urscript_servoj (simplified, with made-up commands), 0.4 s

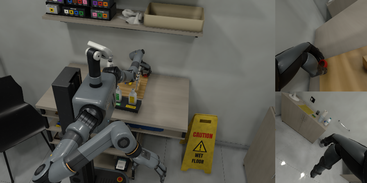R joints -32 78 67 135 92 -89 28, 390 -409 1210, 0 0 -100, 100 0 0, 96, tips 17 -13 122, 29 106 123, 6 107 125, -18 107 121. L joints 17 50 90 48 19 -84 -69, 231 824 858, 2 1 -100, -95 -30 -3, 29, tips 17 -20 124, 25 -66 125, 6 -66 125, -13 -41 58. Torso joints 679. Base. Camera 411 -986 2051, -11 79 -61, 99 16 4
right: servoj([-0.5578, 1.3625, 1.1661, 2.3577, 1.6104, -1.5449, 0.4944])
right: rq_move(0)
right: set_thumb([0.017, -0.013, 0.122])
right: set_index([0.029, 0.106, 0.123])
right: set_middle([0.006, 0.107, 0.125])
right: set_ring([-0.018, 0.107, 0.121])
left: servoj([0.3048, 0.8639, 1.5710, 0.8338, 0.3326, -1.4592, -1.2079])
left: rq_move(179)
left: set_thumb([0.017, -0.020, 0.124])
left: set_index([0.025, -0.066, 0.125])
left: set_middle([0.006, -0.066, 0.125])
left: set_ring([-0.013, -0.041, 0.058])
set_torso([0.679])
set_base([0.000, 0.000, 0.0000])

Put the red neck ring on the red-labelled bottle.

right: servoj([-0.5576, 1.3628, 1.1667, 2.3587, 1.6106, -1.5454, 0.4955])
left: servoj([0.4062, 0.8805, 1.4591, 0.9548, 0.3572, -1.7020, -1.2577])
left: rq_move(218)
left: set_thumb([0.018, -0.033, 0.121])
left: set_index([0.025, -0.061, 0.123])
left: set_middle([0.006, -0.058, 0.123])
left: set_ring([-0.013, -0.042, 0.056])
set_base([0.000, 0.000, -0.0005])
